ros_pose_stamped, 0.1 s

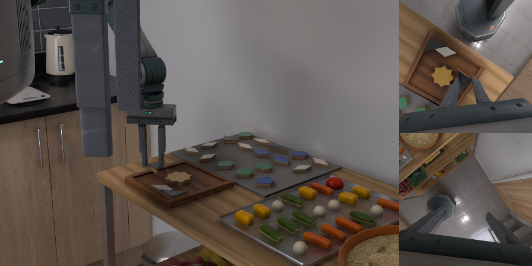R 404 -446 1332, 0 0 -100, 0 -100 0, 128. L 289 492 916, 1 1 -100, -100 9 -1, 36. Base. Camera 521 -952 1487, -7 95 -32, 100 7 1
right_pose: {position: {x: 0.4038, y: -0.4458, z: 1.3317}, orientation: {x: -1.000, y: 0.000, z: 0.001, w: 0.001}}
right_gripper: {position: 0.1280}
left_pose: {position: {x: 0.2893, y: 0.4919, z: 0.9162}, orientation: {x: -0.674, y: 0.739, z: -0.002, w: 0.006}}
left_gripper: {position: 0.0361}
base: {forward: 0.0000, left: 0.0000, turn_left: 0.000}

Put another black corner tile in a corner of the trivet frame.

right_pose: {position: {x: 0.4041, y: -0.4458, z: 1.3316}, orientation: {x: -1.000, y: 0.000, z: 0.001, w: 0.001}}
left_pose: {position: {x: 0.2553, y: 0.4713, z: 0.9116}, orientation: {x: -0.699, y: 0.715, z: -0.003, w: 0.002}}
left_gripper: {position: 0.0322}
base: {forward: 0.0000, left: 0.0001, turn_left: 0.000}
